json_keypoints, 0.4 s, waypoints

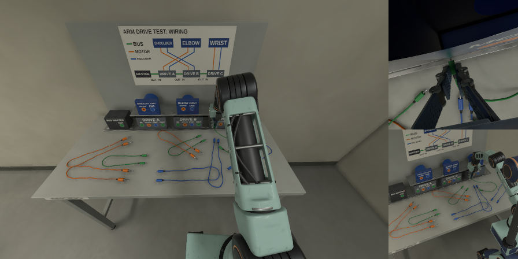R 713 33 63, 27 2 -96, 7 -100 0, 11. Base. Camera 2 139 664, 74 3 -67, 4 -100 0
{"arm": {"points": [680.0, 30.5, 178.6, 711.5, 48.5, 63.1, 713.6, 17.1, 63.1]}, "base": [0.0, 0.0, 0.000]}

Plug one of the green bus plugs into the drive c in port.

{"arm": {"points": [689.9, 32.1, 177.7, 723.6, 44.4, 62.7, 724.9, 24.4, 62.7]}, "base": [0.1, 0.0, 0.000]}
